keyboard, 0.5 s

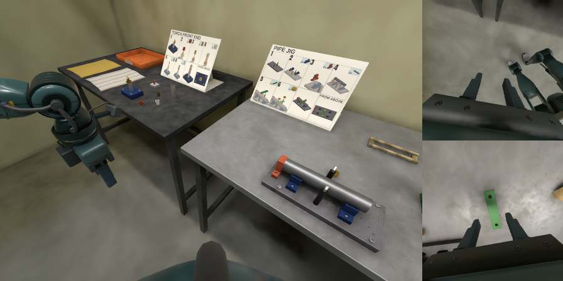R 640 443 272, 1 100 1, 81 0 -58, 56. L -254 350 273, 0 100 0, 76 0 -65, 46. Base. Head 0 41. Camera 1335, 0 66 75, 100 0 0

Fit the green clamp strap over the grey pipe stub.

R> a4 f54 s2
